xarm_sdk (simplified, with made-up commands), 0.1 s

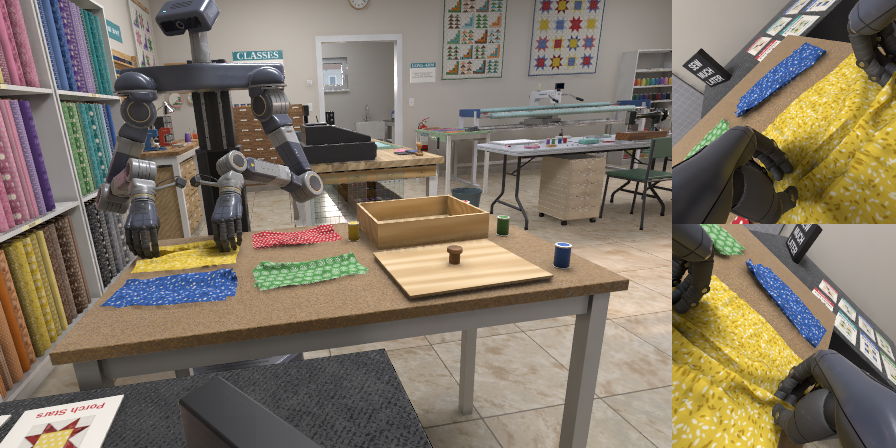R 434 -131 15, 2 1 -100, 99 14 2, 0, tips 16 41 122, 21 56 124, 4 57 125, -13 54 122, -28 56 110. L 430 53 15, 2 -1 -100, -99 14 -2, 16, tips 15 -33 124, 21 -64 125, 4 -64 124, -13 -59 122, -27 -61 109. Base. Camera 1497 207 360, -95 14 -28, 16 99 -5
right.set_servo_cartesian([434.3, -130.9, 15.4, 178.7, -0.1, 98.1])
right.set_gripper_position(2)
right.move_thumb(15.7, 41.4, 122.1)
right.move_index(21.0, 56.0, 124.1)
right.move_middle(4.0, 57.3, 124.6)
right.move_ring(-12.5, 53.6, 121.6)
right.move_little(-28.0, 55.5, 109.6)
left.set_servo_cartesian([430.0, 52.6, 14.7, -179.1, -0.2, -98.1])
left.set_gripper_position(142)
left.move_thumb(15.3, -32.7, 123.6)
left.move_index(21.0, -64.1, 125.3)
left.move_middle(4.2, -63.5, 124.5)
left.move_ring(-12.6, -59.3, 121.9)
left.move_little(-27.3, -61.0, 109.2)
base.move(0.0, 0.0, 0.0)

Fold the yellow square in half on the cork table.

right.set_servo_cartesian([434.5, -130.8, 15.3, 178.7, -0.1, 98.1])
right.set_gripper_position(0)
right.move_thumb(15.7, 44.2, 121.1)
right.move_index(20.9, 53.4, 123.2)
right.move_middle(4.1, 56.0, 123.7)
right.move_ring(-12.5, 53.8, 121.6)
right.move_little(-27.9, 55.5, 109.6)
left.set_servo_cartesian([430.1, 53.1, 15.2, -179.4, 0.0, -98.1])
left.set_gripper_position(151)
left.move_thumb(15.3, -30.7, 124.6)
left.move_index(20.9, -63.0, 125.1)
left.move_middle(4.2, -63.5, 125.5)
left.move_ring(-12.6, -60.3, 121.9)
left.move_little(-27.3, -62.0, 109.3)
base.move(0.0, 0.2, 0.0)
